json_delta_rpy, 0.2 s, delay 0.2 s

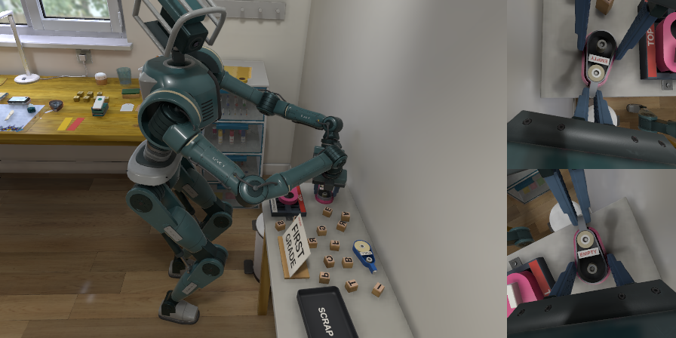R 561 -84 26, 3 34 -94, 100 -8 1, 58. L 566 3 21, -4 -45 -89, -100 7 0, 10. Base. Camera 347 -1132 832, -4 82 -57, 100 8 5

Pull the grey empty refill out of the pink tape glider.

{"left": {"position": {"x": 0.1, "y": -0.3, "z": 1.5}, "rotation": {"roll": -1.2, "pitch": 0.4, "yaw": -0.4}, "grip": 0.00}}
